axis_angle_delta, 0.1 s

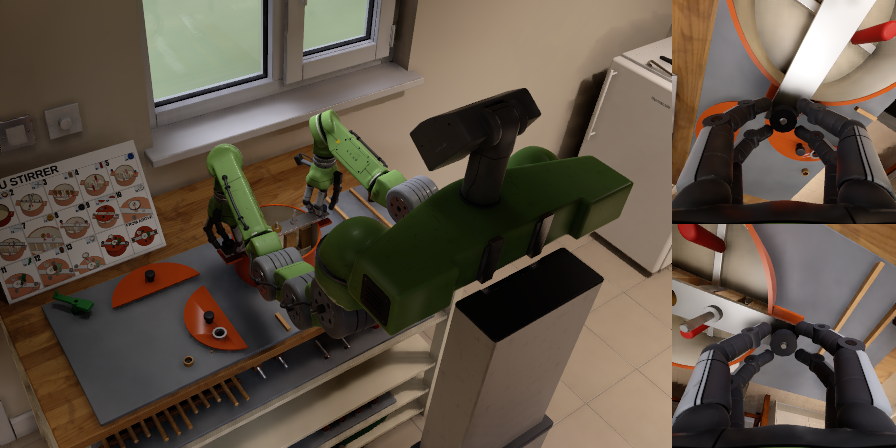R 648 -141 144, 0 0 -100, 39 -92 0, 26, tips 18 -21 146, 18 21 147, -18 21 146, -18 -21 146. L 648 140 144, 0 0 -100, -90 -44 0, 27, tips 18 21 147, 18 -21 147, -18 -21 147, -18 21 146. Base. Camera -540 739 1367, 59 -47 -65, -57 -82 7

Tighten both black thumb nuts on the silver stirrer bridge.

right position: 0.0 0.0 0.0; rotation: 0.00 0.00 1.00 16.5; gripper: 2.7; thumb: 0.0 0.1 0.1; index: 0.0 0.0 -0.1; middle: 0.0 0.0 0.0; ring: 0.0 0.0 0.0
left position: 0.1 0.0 0.1; rotation: 0.00 0.00 1.00 16.0; gripper: 2.6; thumb: 0.0 0.0 0.0; index: 0.0 0.0 0.0; middle: 0.0 0.0 0.0; ring: 0.0 -0.1 0.0
base: 0.0 0.0 0.0
